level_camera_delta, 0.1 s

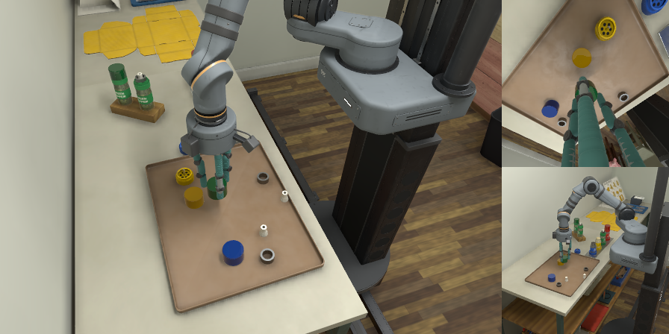R -81 670 599, -1 100 0, -31 0 95, 46. Base. Camera 766, 0 71 70, 100 0 0

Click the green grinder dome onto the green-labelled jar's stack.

R493485552501500499491 B500500500
